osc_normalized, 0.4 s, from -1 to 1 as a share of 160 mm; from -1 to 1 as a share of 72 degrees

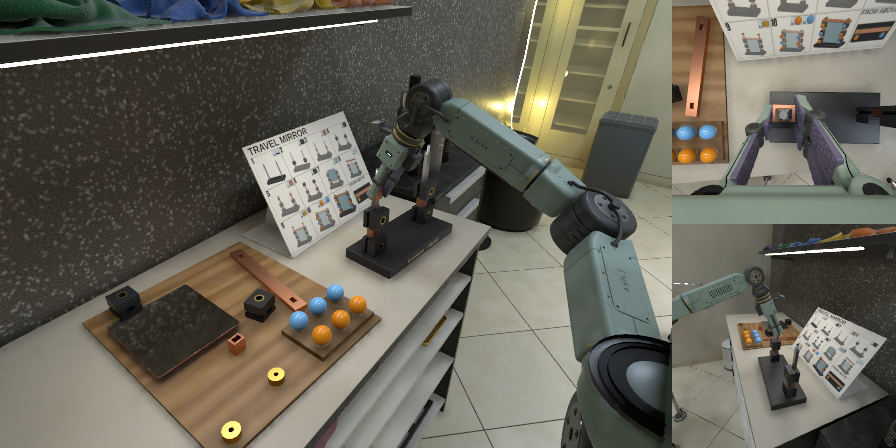R 768 -382 203, 42 -4 -91, -10 -100 -1, 25. Base. Camera 320 401 625, 51 -70 -50, -81 -59 1

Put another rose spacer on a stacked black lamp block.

[0.002, 0.000, -0.155, 0.000, 0.000, 0.000, 0.78, 0.000, 0.000, 0.000]
